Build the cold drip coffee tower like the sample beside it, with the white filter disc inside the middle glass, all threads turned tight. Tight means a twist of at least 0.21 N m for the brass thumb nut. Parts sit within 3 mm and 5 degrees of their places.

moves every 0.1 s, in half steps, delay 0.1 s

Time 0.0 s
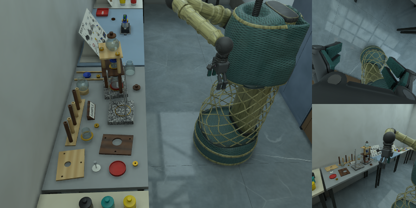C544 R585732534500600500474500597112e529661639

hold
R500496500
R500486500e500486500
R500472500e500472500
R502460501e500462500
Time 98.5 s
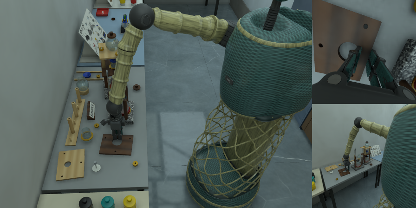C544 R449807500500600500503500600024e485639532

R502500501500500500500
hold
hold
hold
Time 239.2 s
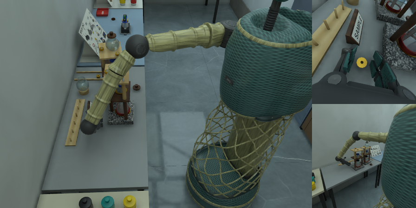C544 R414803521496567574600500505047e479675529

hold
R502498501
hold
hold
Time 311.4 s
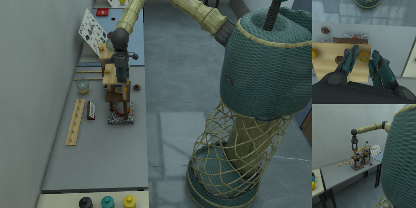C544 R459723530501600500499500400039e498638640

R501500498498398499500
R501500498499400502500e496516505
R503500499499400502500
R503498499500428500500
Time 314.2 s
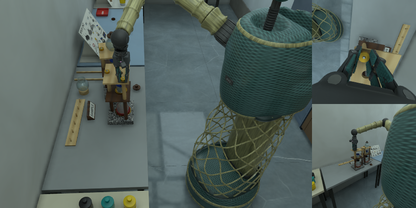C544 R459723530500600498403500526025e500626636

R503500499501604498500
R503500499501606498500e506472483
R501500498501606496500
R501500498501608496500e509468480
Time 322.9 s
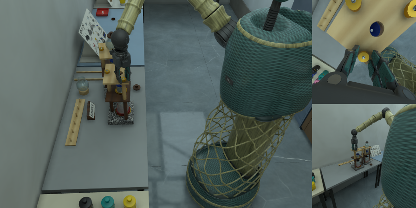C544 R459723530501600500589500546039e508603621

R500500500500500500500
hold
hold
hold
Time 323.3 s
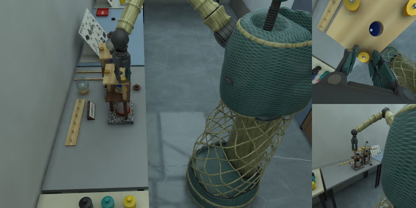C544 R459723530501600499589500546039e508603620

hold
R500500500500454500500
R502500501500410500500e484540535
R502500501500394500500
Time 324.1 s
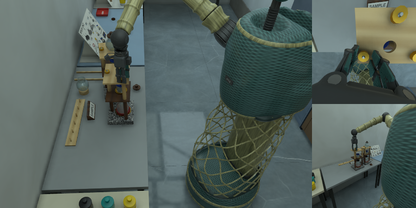C544 R459723530500600499495501600039e503616631

R503498499500392500500e488536521
R500500500498394499500
R500502500498396499500e492532518
R500500500499396502500
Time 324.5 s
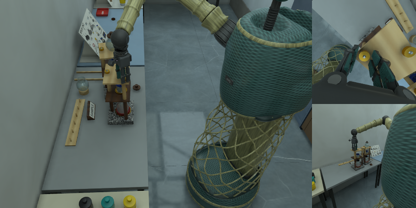C544 R459723530501600499431502573039e501624635

R501498498499396502500e493528514
R503500499500398500500
R502502501498398499500e494528513
R501500498498396499500
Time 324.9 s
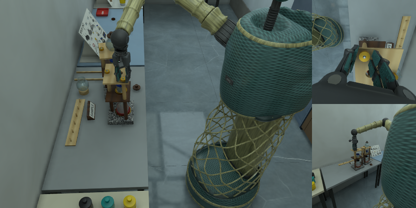C544 R459723530501600500400501504039e499629638

R500500500499396502500e494526511
R501498498499398502500
R503500499498398499500e495522509
R501498498498396499500
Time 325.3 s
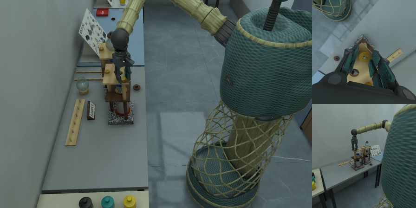C544 R459723530501600499426500433039e498634639

R500500500499396502500e496522507
R500500500499398502500
R502500501498398499500
R503500499498396499500e496518505
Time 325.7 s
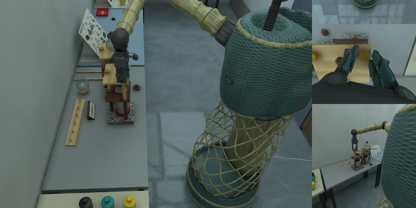C544 R459723531501600499494500400039e498638641

R501500498499396502500
R501498498499398502500e496518505
R503498499500398500500
R500500500500406500500
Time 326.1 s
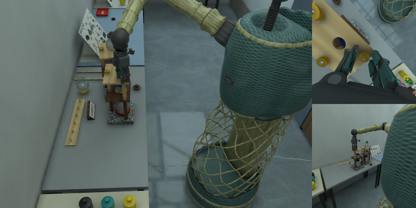C544 R459723530501600500566499425039e497641642

R500500500500444500500
R501500498500482500500
hold
R501498498500500500461
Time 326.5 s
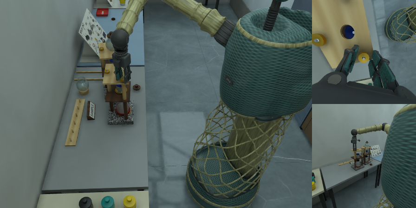C544 R459723530501600500588499452039e497642642

hold
hold
hold
hold
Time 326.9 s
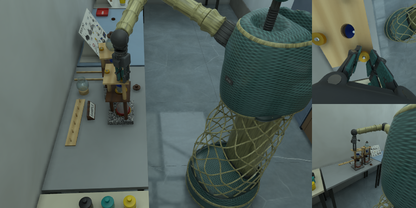C544 R459723530501600500588499452025e497642641

hold
R502500501500542500500e501500503
R502500501500586500500
R502500501501602498500e503490499
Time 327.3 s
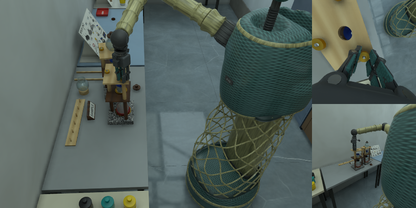C544 R459723530501600499569499428025e497641641

R502500501501604498500
R502500501503604499500e501490496
R502500501503604499500
R502500501503602499500
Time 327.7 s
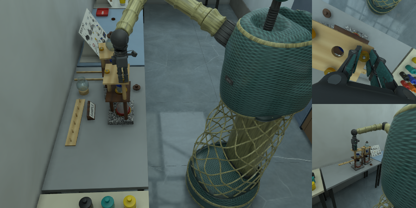C544 R459723530501600499500499400024e497638641

R502500501503604499500e504478493
R502500501503604499500
R502500501503602499500e503482491
R502500501503602499500
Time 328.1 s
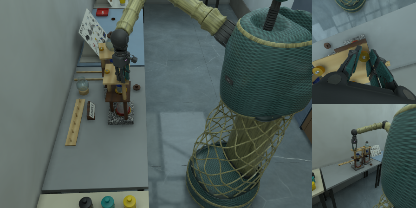C544 R459723530501600498430499428024e498634640

R502500501503604499500e503480491
R502500501503602499500
R503500499503602497500e503476486
R503500499503602497500
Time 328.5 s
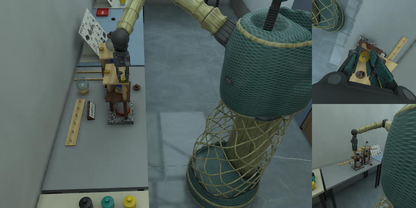C544 R459723530500600499400500497024e499629638

R503500499501602498500e505476487
R503500499501602498500
R502500501501600498500e506476487
R503500499501582498500
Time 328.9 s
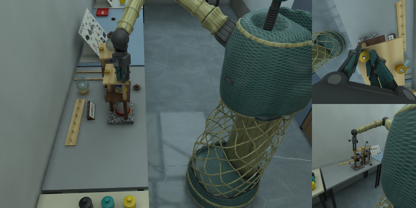C544 R459724530500600499431501573024e501623635

R503500499501560498500e503486491
R503500499501550498500
R503500499501550498500
R503500499501550498500e503488492
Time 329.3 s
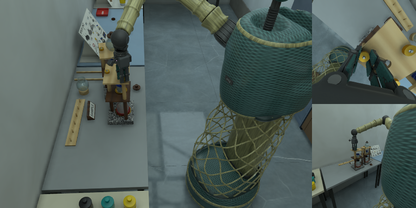C544 R459724530500600499460501592024e502620633

R503500499501548498500
R503500499501548498500
R503500499501548498500e504486489
R503500499500536500500
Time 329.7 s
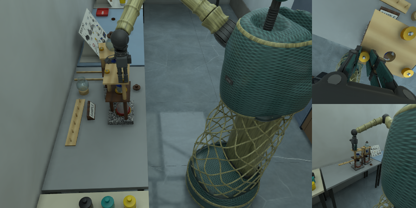C544 R459724530501600499495501600025e503617631

R501500498500524500500
R501500498500520500500
R501500498500494500500
hold
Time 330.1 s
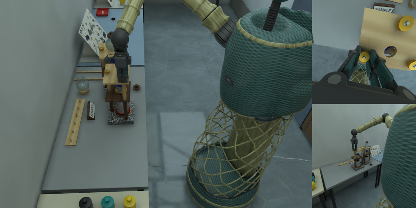C544 R459724530501600499502501600025e503615630

hold
hold
hold
R502498501500516500500e502500501
R502498501500532500500
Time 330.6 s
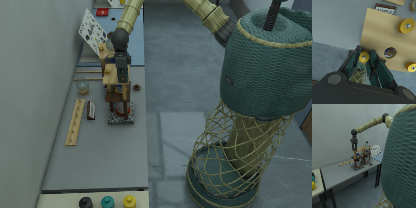C544 R459724530501600499503501600024e503615630

R500498500500526500500
hold
hold
hold
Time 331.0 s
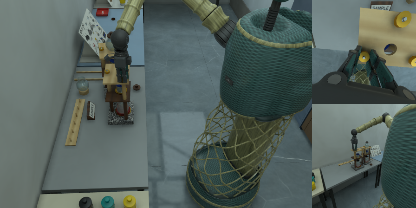C544 R459724530501600499516501599025e504614629

hold
R501498498500502500515
hold
hold
R502500501
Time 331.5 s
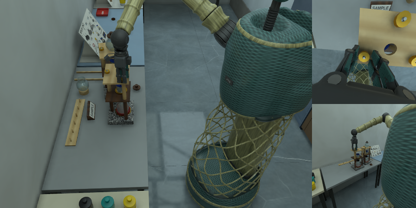C544 R459723530501600499516501599040e504614629

hold
hold
hold
R501470498
R498440499e519484513
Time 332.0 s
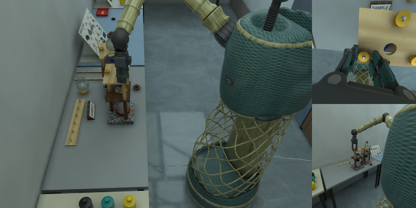C544 R459722530501600499517501599040e505613630

R488430511501504503500e523484520
R475442525501510504536e522488522
R449466544502518507500e518494523
R427488560503524510500e512502521
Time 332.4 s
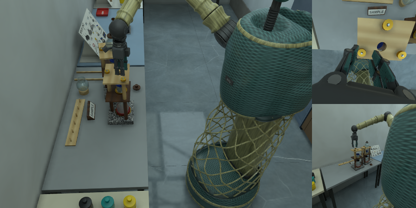C544 R455710534498600499522501598054e509611634

R416506566504528512500e506506515
R415518568506532515500e500506506
R416526566507534515500e495502496
R415528564509534516500e489502483
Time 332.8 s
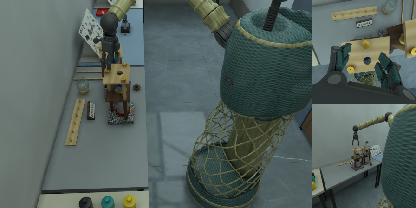C544 R437712549490599503543501590076e510612637

R411530556512536515500e481500470
R409534549512536515500e472500457
R412540548512536515500e467504449
R415546551514538515500e464510445
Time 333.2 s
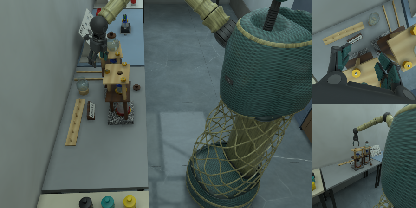C544 R417719561483597515565500576076e504613628

R422550556514538513500e462516445
R429556560514536513500e461522447
R436562563515536511500e459528446
R440566564516538510500e457536447
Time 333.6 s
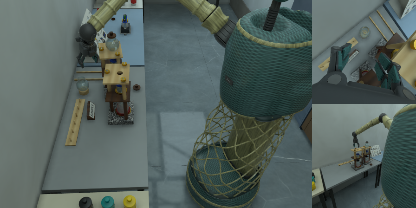C544 R401730574481593530584500555076e495618617

R444568565516536510500e455546447
R448572565516534508500e456554449
R453576562514532507500e452564448
R457582559515532505500e454574450
